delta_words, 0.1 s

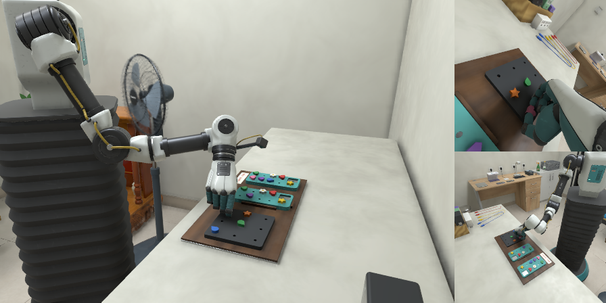R 4 435 746, 0 100 0, -5 0 -100, 6, tips 17 31 106, 18 62 107, 6 43 71, -10 40 63, -21 39 57. Base. Camera 452, 0 33 94, 100 0 0

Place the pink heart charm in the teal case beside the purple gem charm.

R up 11 near 1 close 6t500503499i501496499m500500498r500500498l500501498 B500500500
